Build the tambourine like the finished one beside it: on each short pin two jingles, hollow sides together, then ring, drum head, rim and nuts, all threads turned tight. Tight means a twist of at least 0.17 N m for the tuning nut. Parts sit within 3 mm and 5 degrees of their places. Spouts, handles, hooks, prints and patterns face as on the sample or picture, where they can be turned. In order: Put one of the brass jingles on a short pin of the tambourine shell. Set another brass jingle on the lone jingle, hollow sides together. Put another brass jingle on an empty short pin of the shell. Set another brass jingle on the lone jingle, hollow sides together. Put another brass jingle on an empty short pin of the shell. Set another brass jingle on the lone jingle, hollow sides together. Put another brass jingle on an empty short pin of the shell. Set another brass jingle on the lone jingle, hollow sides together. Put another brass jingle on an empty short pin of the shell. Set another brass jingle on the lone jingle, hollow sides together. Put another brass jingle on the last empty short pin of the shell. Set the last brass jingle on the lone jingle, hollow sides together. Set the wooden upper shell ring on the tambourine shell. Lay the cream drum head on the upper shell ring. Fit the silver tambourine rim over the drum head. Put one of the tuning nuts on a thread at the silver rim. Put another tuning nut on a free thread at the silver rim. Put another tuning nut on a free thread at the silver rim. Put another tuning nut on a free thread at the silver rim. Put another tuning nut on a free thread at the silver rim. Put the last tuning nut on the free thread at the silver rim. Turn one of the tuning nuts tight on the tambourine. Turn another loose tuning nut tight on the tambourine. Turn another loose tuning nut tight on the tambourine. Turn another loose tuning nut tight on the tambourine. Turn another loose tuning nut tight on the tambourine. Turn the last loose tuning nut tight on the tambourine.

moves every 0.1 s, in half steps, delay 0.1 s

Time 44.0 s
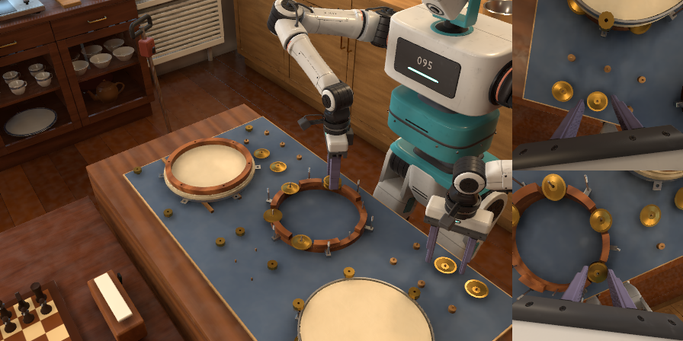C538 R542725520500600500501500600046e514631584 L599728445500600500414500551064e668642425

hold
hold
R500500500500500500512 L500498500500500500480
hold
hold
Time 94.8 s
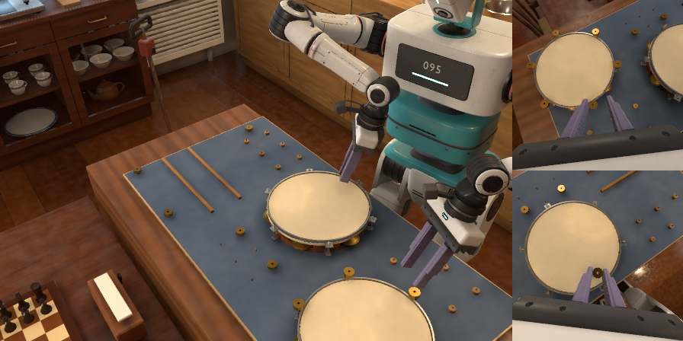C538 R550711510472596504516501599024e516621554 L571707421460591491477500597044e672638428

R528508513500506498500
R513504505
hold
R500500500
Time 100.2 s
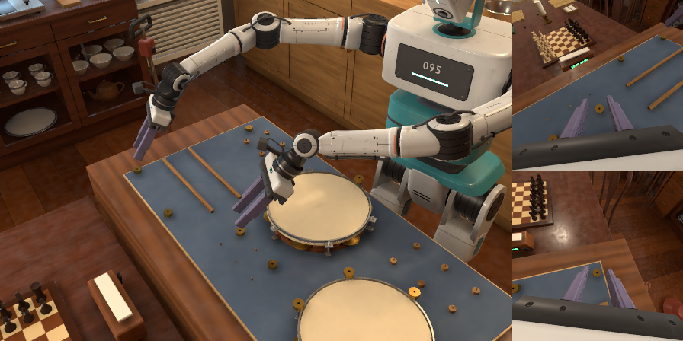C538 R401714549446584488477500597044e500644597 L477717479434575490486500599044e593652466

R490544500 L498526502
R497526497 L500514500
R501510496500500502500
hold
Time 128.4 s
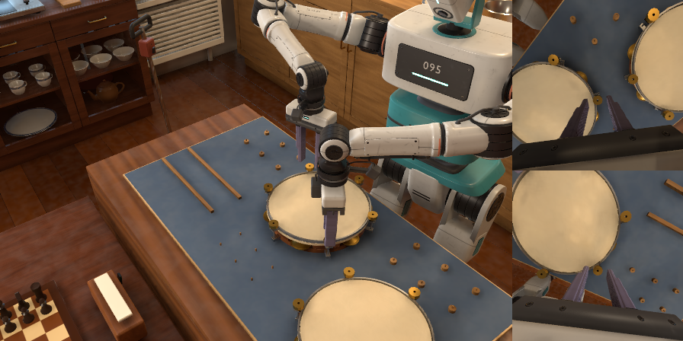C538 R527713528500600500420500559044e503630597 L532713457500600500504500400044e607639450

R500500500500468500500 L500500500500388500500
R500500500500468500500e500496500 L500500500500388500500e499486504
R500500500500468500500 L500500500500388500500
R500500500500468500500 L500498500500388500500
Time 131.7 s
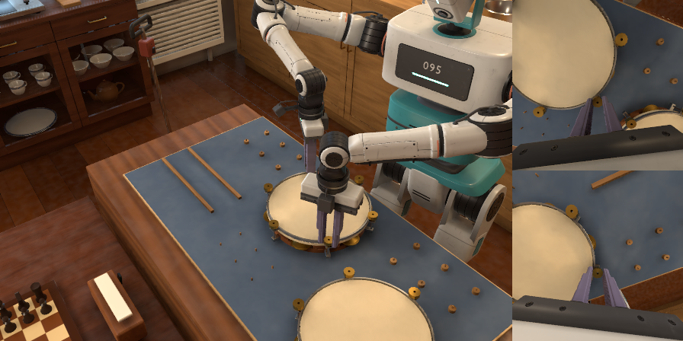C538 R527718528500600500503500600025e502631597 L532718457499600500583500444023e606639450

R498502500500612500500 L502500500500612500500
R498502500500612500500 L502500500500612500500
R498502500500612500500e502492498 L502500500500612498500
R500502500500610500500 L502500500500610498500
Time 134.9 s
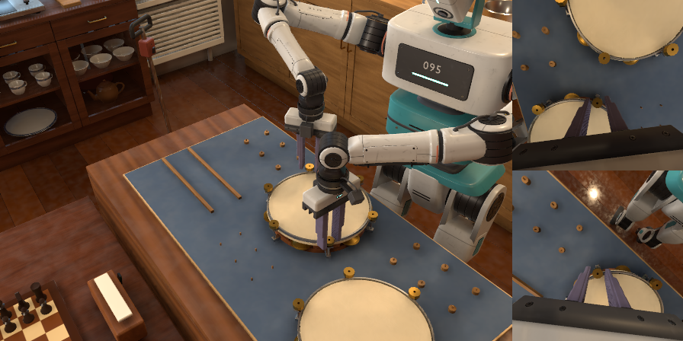C538 R527718528500600500596500471035e503627596 L532718457500600500425500433034e606642449

R498500500500388500500 L500500500500388500500
R500500500500390500500e500504502 L500500500500388500500
R500500500500390500500 L500500500500390500500
R500500500500388500500 L500500500500390500500
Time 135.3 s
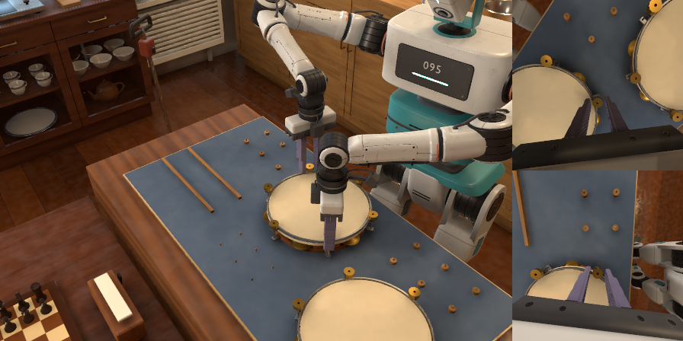C538 R527718528500600500586500551035e503629596 L532718457500600500499500400034e606641450

R500500500500388500500e498506500 L500500500500388500500
R500500500500390500500 L500500500498388500500
R500500500500390500500 L500500500498390500500
R500502500500390500500e500504500 L502502500500390500500
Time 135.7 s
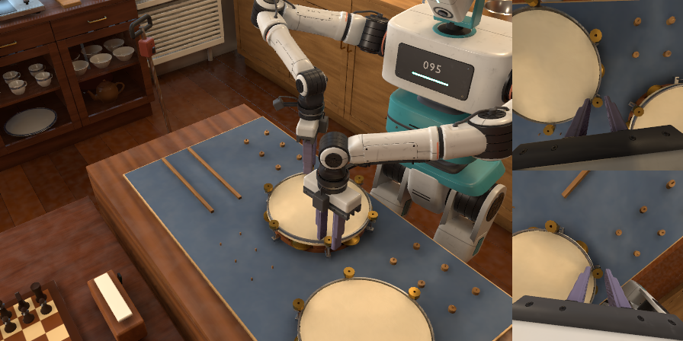C538 R527718528500600500520500598035e502631597 L532718457500600500573500432034e606639450

R500500500500388500500 L500500500500388500500e503486503
R500500500500388500500 L500498498500388500500
R500500500500390500500 L500498500500390500500
R500500500500390500500 L500502500500390500500
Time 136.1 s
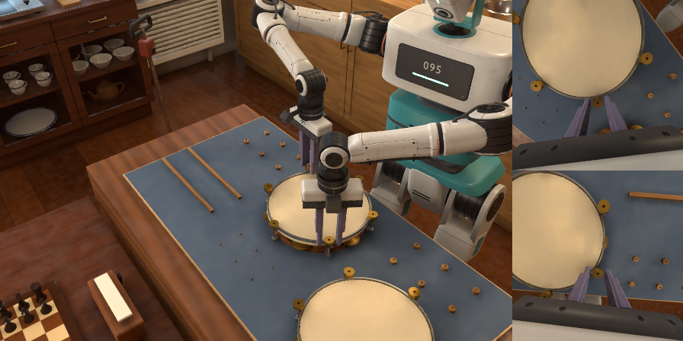C538 R527718528500600500441500580035e502632597 L532718457500600500600500508034e606637451

R500500500500388500500e500500498 L500500500500388500500
R500500500500392502485 L500500500500392500485
R500500500500412502500 L500500500500412500500
R500500500500436500500 L500500500500436500500
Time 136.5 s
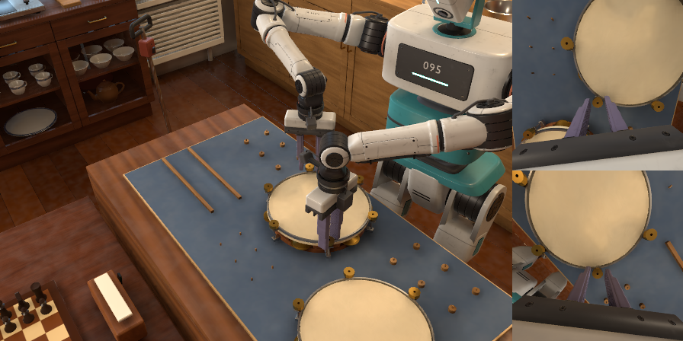C538 R527718528500600500401500511035e502633597 L532718457500600500562500579034e606635451

R498500500500464500500 L500500500500464500500
hold
hold
R500500500500500500495
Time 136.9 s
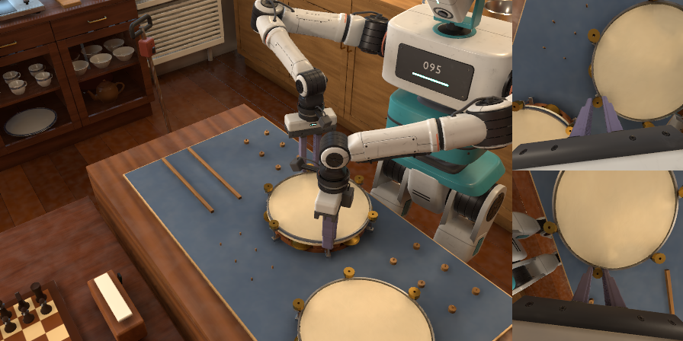C538 R527718528500600500402500480024e502634597 L532718457500600500535500594023e606634452

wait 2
R500500500500524500500 L500500500500524500500
R500500500500552500500e502490498 L500500500500552500500
R500500500500580500500 L500500500500580500500
R500500500500600500500 L500500500500600500500
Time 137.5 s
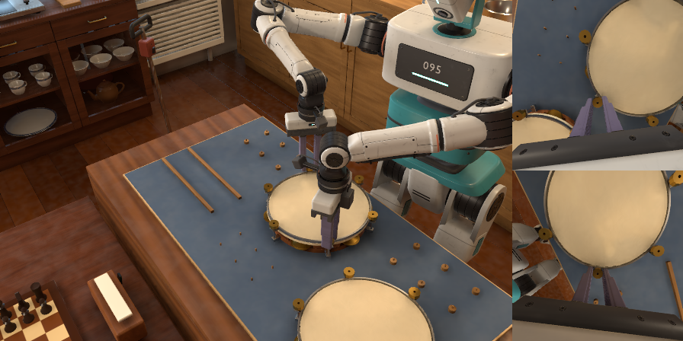C538 R527718528500600500400500499024e502633597 L532718457500600500552500586023e606635451

R500500500500610500500 L500500500500608500500
R500500500500610500500e500494498 L500500500500610500500
R500500500500610500500 L500500500500610500500
R500500500500612500500e502490498 L500500500500612500500
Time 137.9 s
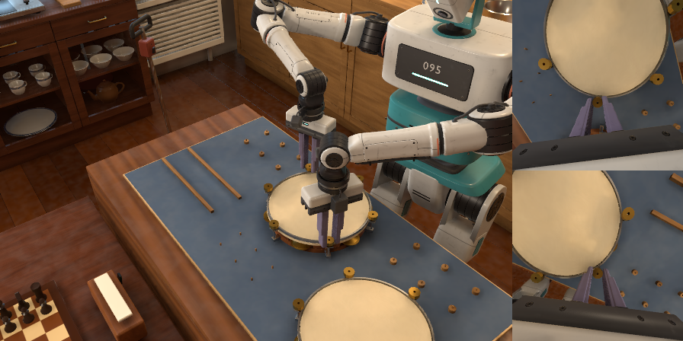C538 R527718528500600500428500570024e502632597 L532718457500600500597500524023e606637450

R500500500500612500500 L500500500500612500500
R500500500500612500500 L500500500500610500500
R500500500500610498500e500494498 L500500500500610500500e500500500
R500500500500610500500 L502500500500612500500
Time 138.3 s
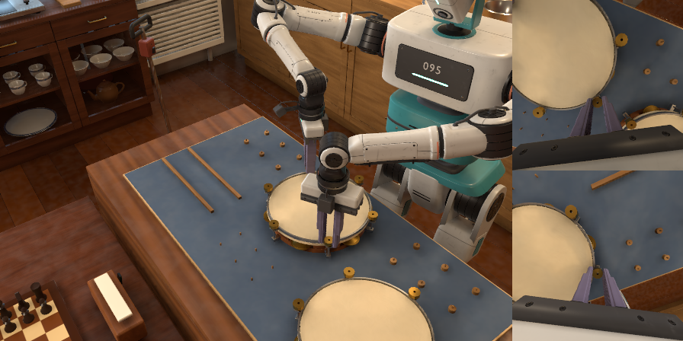C538 R527718528500600500504500600024e502631596 L532718457500600500583500445023e606640450

R500500500500612500500 L502500500500612500500
R500500500500612500500e502492498 L502500500500612500500
R500500500500612500500 L502500500500612500500
R500500500500610500500 L502500500500610500500
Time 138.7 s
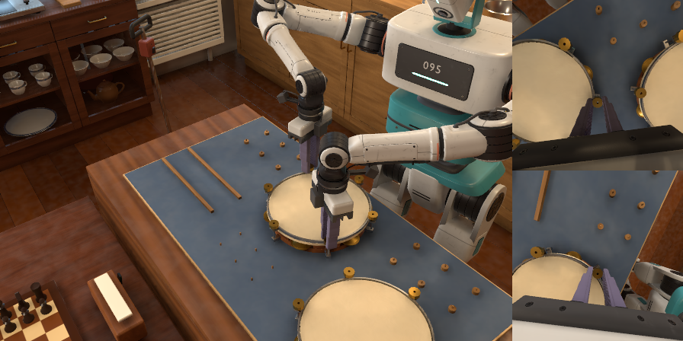C538 R527718528500600500576500565024e503629596 L532718457500600500515500401023e607640449

R500500500500610500500e502492498 L502500500500610500500
R500500500500612500500 L502500500500612500500
R500500500500612500500 L502500498500612500500
R500500500500612500500e503490497 L500500498498610500500
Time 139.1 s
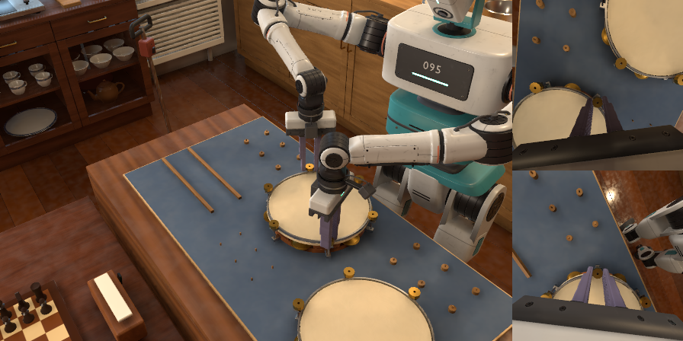C538 R527718528500600500599500487024e503628596 L532718457500600500437500422023e607642449

R500500500500612500500 L500500498498610500500
R500500500500610500500 L500500498500612500500
R500500500500610500500e505486497 L500500498500612500500
R500500500500612500500 L500500498500610500500
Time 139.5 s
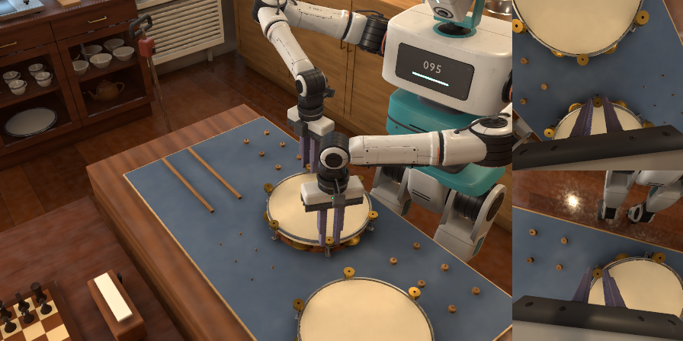C538 R527718528500600500557500418024e503627596 L532718457500600500400500494023e607644449

R500500500502612500500 L500500498500610500500
R500500500502610500500 L500500498498612500500
R500500500500610500500e505486497 L500500498498612500500
R500500500500608500500 L500500500500608500500
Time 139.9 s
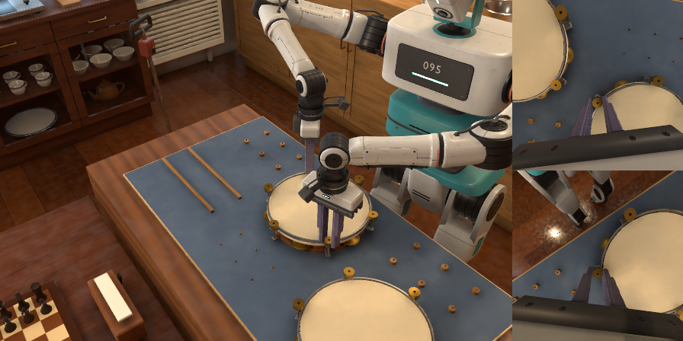C538 R527718528500600500478500402024e504624595 L532718457500600500429500570023e607645449

R500500500500590500500 L500500500500588500500
R500500500500562500511 L500500500500562500511
R500500500500512500500 L500500500500512500500
R500500500500462500500 L500500500500462500500
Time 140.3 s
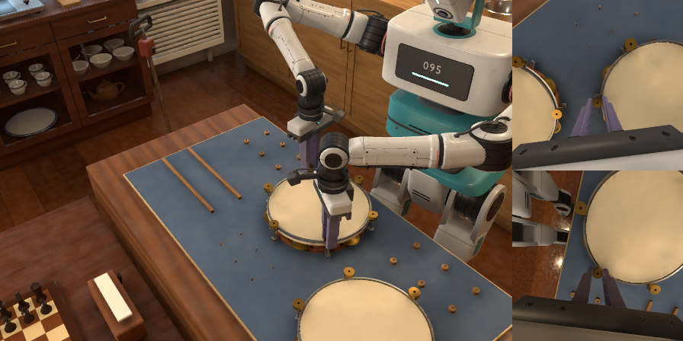C538 R527718528500600500423500436024e505622594 L532718457500600500486500599023e607646449

R500500500500422500500 L500500500500424500500
R500500500500400500500e498506502 L500500500500400500500e500488500
R498500500500392500500 L500498500500390500500
R500500500500390500500 L498498500500390500500
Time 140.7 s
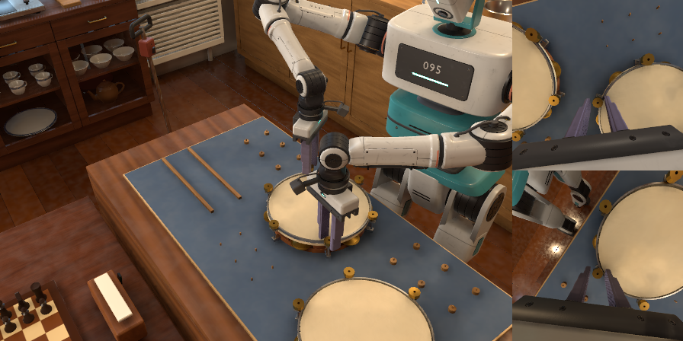C538 R527718528500600500462500407035e504624595 L533718457500600500441500581034e607645449

R500500500500388500500 L500502500500390500500
R500500500500388500500e498508502 L500502500500388500500
R500500500500390500500 L500500500500388500500
R500500500500390500500e500502500 L500498502500390500500
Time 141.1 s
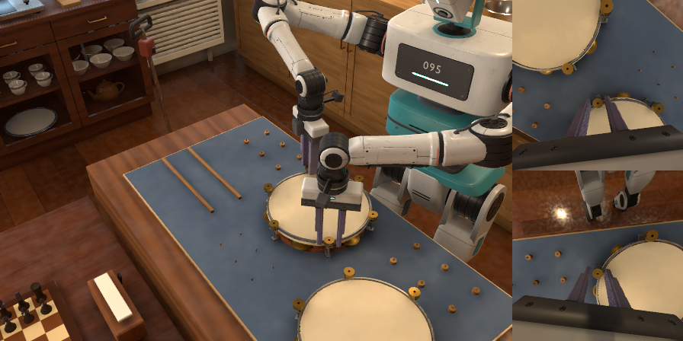C538 R527718528500600500543500410035e504626595 L532718457500600500401500511034e607643449

R500500500500388500500 L500498502500390500500
R500500500498388500500 L500500500500388500500
R500500500498388500500 L500500500500388500500
R500500500500390500500e498504502 L500500500500390500500
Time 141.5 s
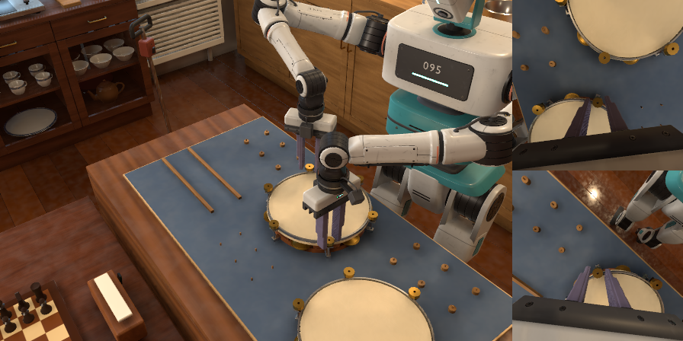C538 R527718528500600500596500471035e503628596 L532718457500600500425500434034e607643449

R500500500500390500500 L500500500500390500500
R500500500500388500500 L500500500500388500500
R500500500500388500500e500504502 L500502500500388500500
R500500500500390500500 L500500500500390500500e500488502
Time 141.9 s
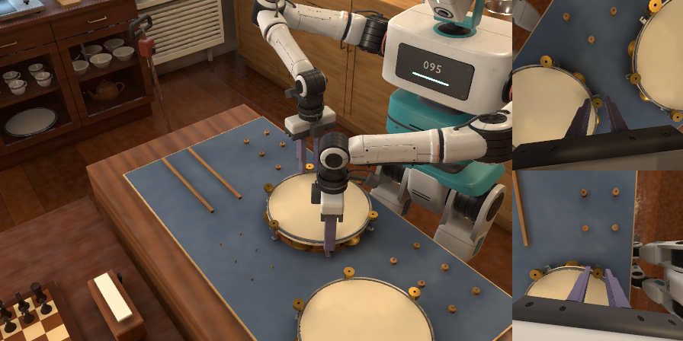C538 R527718528500600500586500551035e503630596 L532718457500600500499500400034e607641449

R500500500500390500500 L500500500500390500500
R500500500500388500500 L500498500500388500500
R500500500500388500500 L500500502500388500500
R500500500500390500500e500504500 L500500500500390500500
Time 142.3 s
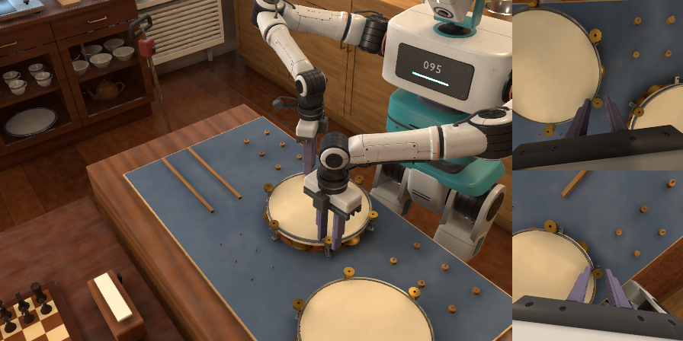C538 R527718528500600500520500598035e502631596 L532718457500600500573500432034e606639450

R500500500500390500500 L500500500500390500500
R500500500500388500500 L500500500500388500500
R500500500500388500500e500500500 L500500500500388498500
R500500500500390500500 L500500500500390498500
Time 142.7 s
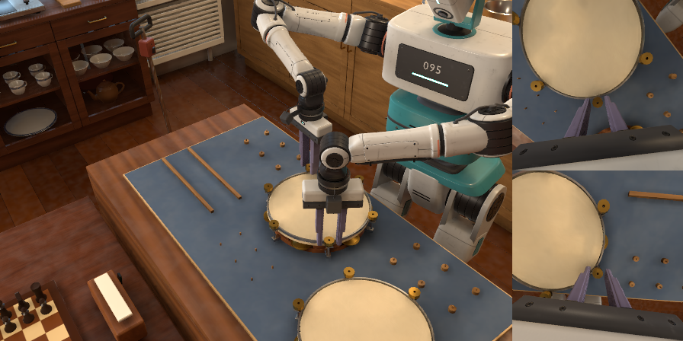C538 R527718528500600500441500580035e502632597 L532718457500600500600500508034e606638450

R500500500500390500500 L500500500500390500500
R500500500500392500484 L500500498500392500485e497484505
R500500500500410500500 L500500500500410500500
R500500500500436500500 L500500500500436500500
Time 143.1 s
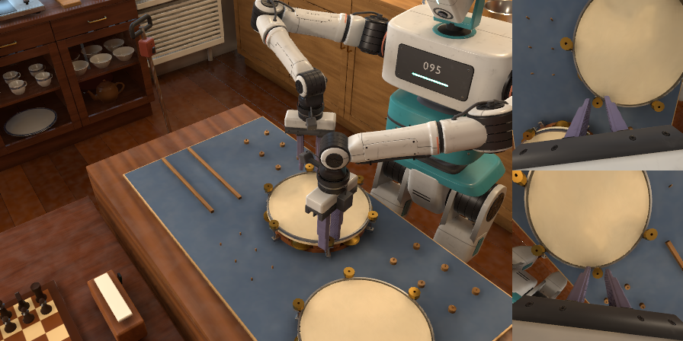C538 R527718528500600500401500511035e502633597 L532718457500600500562500579034e606636451

R500500500500466500500 L500500500500466500500
R500500500500488500500 L500498500500488500500
hold
hold
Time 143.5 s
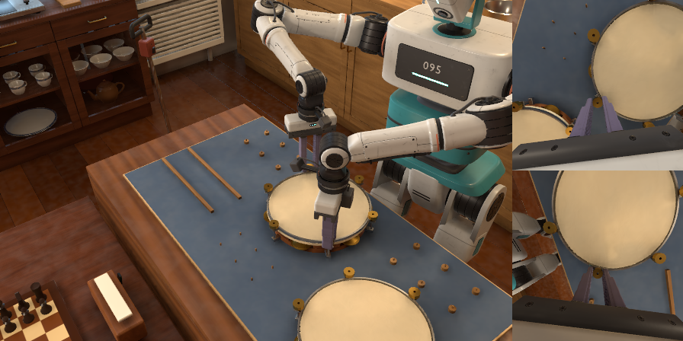C538 R527718528500600500402500481024e502634597 L532718457500600500535500594023e606634452

hold
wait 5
R500500500500524500500 L500496500500524500500
R500500500500552500500e502490500 L500496500500552500500
R500500500500578500500 L500496500500580500500
